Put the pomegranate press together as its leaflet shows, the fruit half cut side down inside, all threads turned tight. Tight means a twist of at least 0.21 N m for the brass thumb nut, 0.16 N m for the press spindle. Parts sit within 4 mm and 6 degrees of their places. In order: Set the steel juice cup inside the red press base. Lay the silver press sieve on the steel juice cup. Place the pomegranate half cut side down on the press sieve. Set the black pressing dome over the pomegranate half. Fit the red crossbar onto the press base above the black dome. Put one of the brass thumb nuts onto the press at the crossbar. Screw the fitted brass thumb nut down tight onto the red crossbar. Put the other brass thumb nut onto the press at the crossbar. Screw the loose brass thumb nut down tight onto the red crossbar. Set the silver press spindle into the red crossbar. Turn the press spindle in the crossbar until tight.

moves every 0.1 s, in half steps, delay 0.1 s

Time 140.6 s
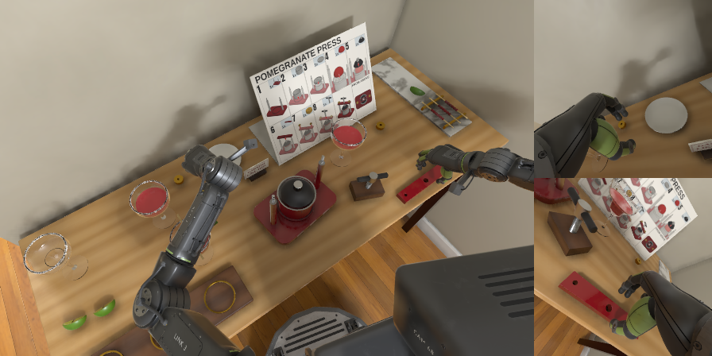C560 R614714379511599508442500581049t515515624i524579626m506579625r490540566l479539560e668635304 L446695372493598519573518435044t515483624i524424625m507423625r490460566l478461559e438672277

L417560524484462490500
L424554521486466490500
L436544517489470492500
L455532510491478495500
L473518506496488499500
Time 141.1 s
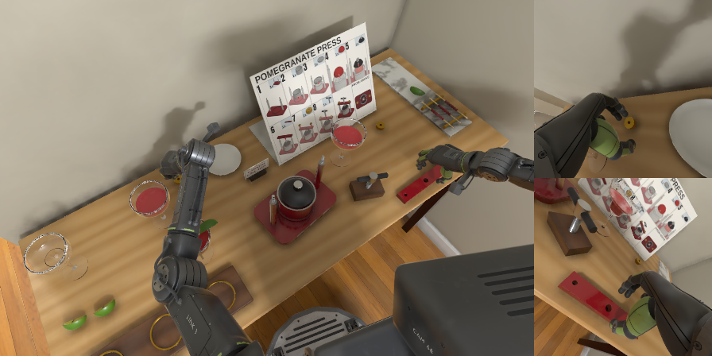C560 R614714379511599508442500581049t515515624i524579626m506579625r490540566l479539560e668635304 L425711378499600503592502462044t515483624i524424625m507423625r490460566l478461559e447668289

L488506502498494500500
L496498499500498500500
hold
hold
R495510493500502500500 L500498498
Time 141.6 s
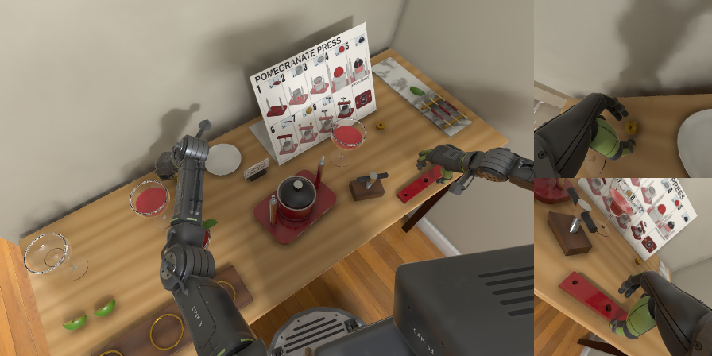C560 R614714379511599508442500581049t515515624i524579626m506579625r490540566l479539560e668635304 L421714379500600500595500468044t515483624i524424625m507423625r490460566l478461559e450665293

R494522489
R494528487500504500500
R495528491
R495522493
R497512496
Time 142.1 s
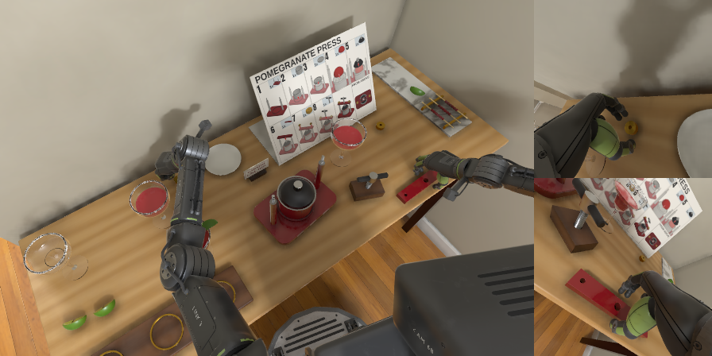C560 R613720377511599508444500583049t515515624i524579626m506579625r490540566l479539560e667636305 L421714379500600500595500467044t515483624i524424625m507423625r490460566l478461559e450665293

R500504498
hold
hold
hold
R500500498
R500504498
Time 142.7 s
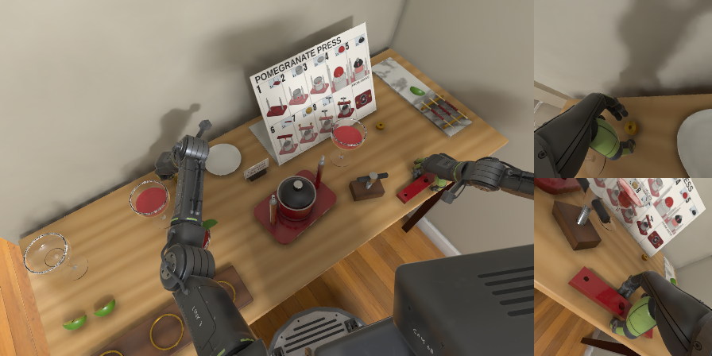C560 R613722377511599508444500583049t515515624i524579626m506579625r490540566l479539560e667637306 L421714379500600500595500467044t515483624i524424625m507423625r490460566l478461559e450665293

R497506496
R497504496
R499504496498500500500
Ri500501500
R499502496
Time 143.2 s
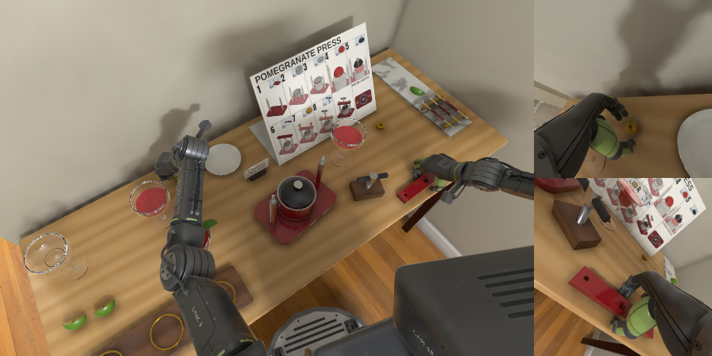C560 R613722377511599508444500583049t515514624i524579625m506579625r490540566l479539560e667637306 L421714379500600500595500467044t515483624i524424625m507423625r490460566l478461559e450665293

R499500496
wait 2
R499498496t500505500i500495500m500495500
hold
Rt500505500m500495500
R500496498t500504500i500495500m500495500
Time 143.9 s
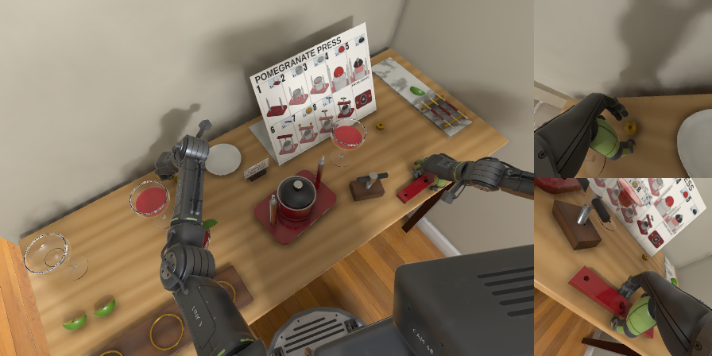C560 R613722377511599508444500583042t515518624i524576625m506575625r490540566l479539560e667637306 L421714379500600500595500467044t515483624i524424625m507423625r490460566l478461559e450665293

Rt500503500i500495500m500495500
Rt500503500i500495500m500495500
Rt500503500i500495500m501500500
R497498496t500504500i500499500m500501500
Rt500505499i500497499m500496499
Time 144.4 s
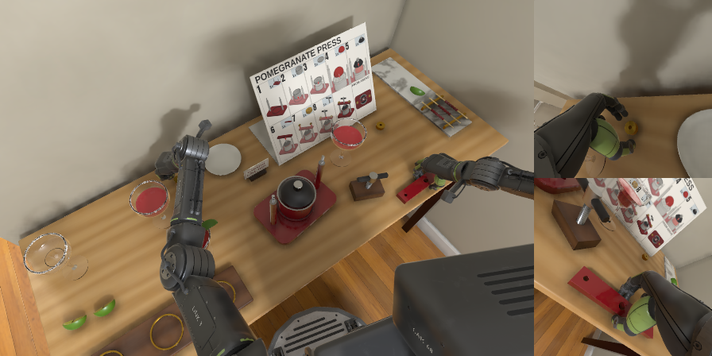C560 R613722377511599507444500583034t515522624i524571626m507572626r490540566l479539560e667637306 L421714379500600500595500467044t515483624i524424625m507423625r490460566l478461559e450665293

Rt502518495i499490497m499489496r500500497l500500498
Rt503530490i498483495m499483494
Rt504534487i498481494m499482493r500500497l501500497
R499494496t504534487i498481494r500500497
R499490496m500482493r500500497l501501497
R497482496r500500497
